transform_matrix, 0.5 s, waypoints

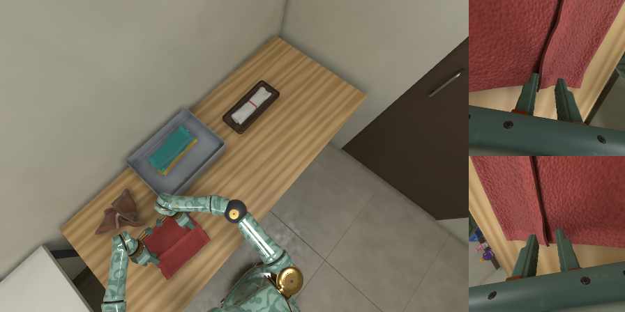R 595 -95 37, -49 1 -87, 87 -2 -49, 25. L 596 117 42, -50 -1 -87, -87 -5 50, 25. Base. Camera 388 -218 1180, 25 -22 -94, -71 -70 -2
right matrix: 0.018 0.872 -0.489 0.595 1.000 -0.016 0.010 -0.095 0.001 -0.489 -0.872 0.037; gripper: 0.025
left matrix: 0.044 -0.867 -0.496 0.596 -0.999 -0.046 -0.008 0.117 -0.016 0.496 -0.868 0.042; gripper: 0.025
base: 0.000 0.000 0.000

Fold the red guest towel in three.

right matrix: 0.017 0.971 -0.237 0.653 1.000 -0.015 0.011 -0.093 0.007 -0.237 -0.972 0.062; gripper: 0.038
left matrix: 0.046 -0.969 -0.245 0.655 -0.999 -0.045 -0.009 0.116 -0.002 0.245 -0.970 0.068; gripper: 0.037
